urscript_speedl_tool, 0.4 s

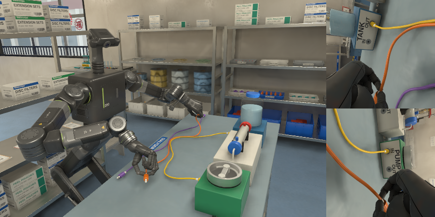R -77 519 794, 3 80 -60, 100 0 5, 0, tips 18 37 107, 19 52 108, 7 43 66, -9 40 58, -21 40 53. L 196 522 1435, 29 81 51, -82 -6 57, 0, tips 18 -37 107, 19 -53 108, 7 -44 66, -10 -40 58, -21 -40 53. Base. Camera 590, -1 31 95, 100 3 0

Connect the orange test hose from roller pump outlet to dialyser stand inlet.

speedl(in_tool([-0.053, 0.116, 0.005, -0.62, 0.00, -0.85]), a=5) # right
rq_move(255) # right
set_thumb([0.000, 0.005, -0.003]) # right
set_index([0.002, -0.005, -0.004]) # right
set_middle([0.000, 0.003, -0.006]) # right
set_ring([-0.001, 0.002, -0.002]) # right
set_little([-0.001, 0.004, -0.004]) # right
speedl(in_tool([0.120, -0.159, -0.123, 0.61, -0.02, 0.83]), a=5) # left
rq_move(255) # left
set_thumb([0.003, -0.008, -0.004]) # left
set_index([0.004, 0.008, -0.004]) # left
set_middle([0.000, -0.001, -0.002]) # left
set_ring([0.000, -0.002, -0.002]) # left
set_little([-0.001, -0.002, -0.002]) # left
set_base([0.000, 0.000, 0.000])
